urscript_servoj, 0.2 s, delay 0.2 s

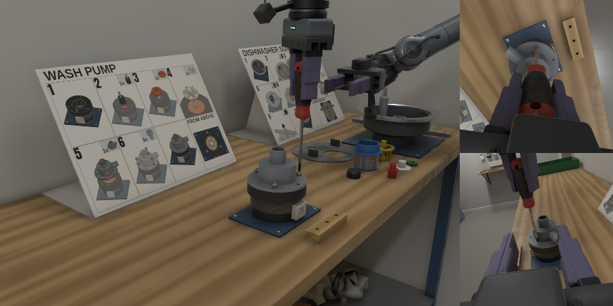R joints 54 71 -88 103 -6 56 51, 415 -186 217, 0 100 -6, 100 0 0, 46. L joints 111 9 -109 108 -69 15 66, 398 -1 237, 0 0 -100, -85 53 0, 33. Torso joints 587. Base. Camera -4 689 374, 61 -73 -31, -77 -64 0
servoj([0.9351, 1.2433, -1.5372, 1.7982, -0.0989, 0.9791, 0.8857]) # right
rq_move(131) # right
servoj([1.9423, 0.1588, -1.9087, 1.8886, -1.1959, 0.2638, 1.1582]) # left
rq_move(166) # left
set_torso([0.587])
set_base([0.000, 0.000, 0.0000])

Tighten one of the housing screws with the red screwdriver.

servoj([1.8668, 0.1711, -1.8458, 1.8709, -1.2751, 0.2190, 1.7269]) # left
rq_move(255) # left
set_base([0.000, 0.000, -0.0001])
